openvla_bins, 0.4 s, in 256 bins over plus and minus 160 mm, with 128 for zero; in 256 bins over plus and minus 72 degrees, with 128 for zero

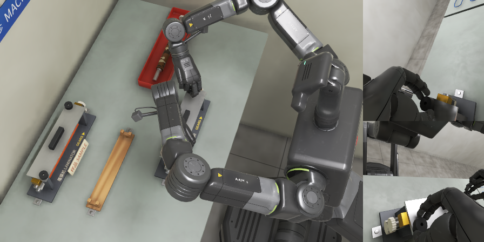R 34 -116 1636, -1 52 85, 45 76 -46, 25, tips 14 27 125, 24 65 125, 6 67 126, -10 43 56, -22 41 51. L -16 107 1499, -1 52 85, -45 -76 47, 25, tips 15 -26 124, 24 -65 125, 6 -67 126, -9 -42 58, -22 -41 53. Base. Camera 1456, 1 -52 -85

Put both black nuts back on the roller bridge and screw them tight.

126 126 127 128 88 63 93 129 123 128 128 132 129 128 131 128 128 127 131 128 127 131 127 128 126 129 88 63 93 128 132 128 128 124 128 128 124 128 127 128 131 128 128 130 128 128 128
